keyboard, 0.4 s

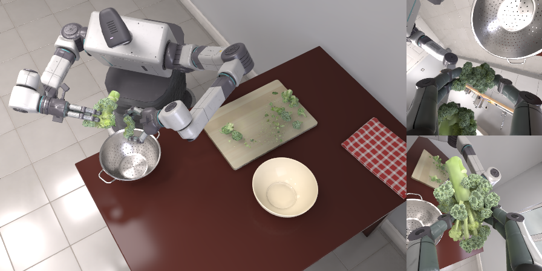R -336 1175 851, 97 24 -8, 16 -82 -55, 43, tips 0 -40 145, 12 18 147, -12 23 146. L -241 1285 888, -74 63 24, 12 47 -88, 57, tips 0 43 145, 12 -28 146, -12 -35 146. Camera 1587, 1 83 55, 100 -2 0

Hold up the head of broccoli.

R> a3 r8 w2 i15 e4 l1 x15 L> a8 f23 w6 k13 e7 l6 x15
